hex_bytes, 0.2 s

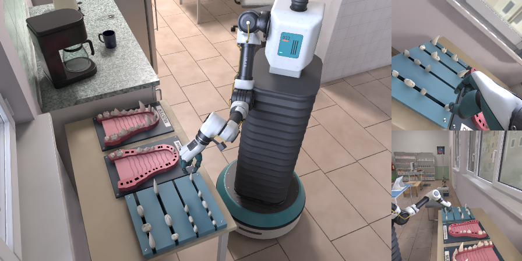R -22 1071 881, -1 100 -7, -91 -3 -42, 13, tips 15 27 124, 15 65 125, 7 44 74, -10 40 66, -21 39 59. Base. Camera 1145, 0 69 72, 100 0 0

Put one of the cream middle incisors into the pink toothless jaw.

9CB7ED83F8187A5840DE380080080080181380480080080080D7FF7FD800800800800800800
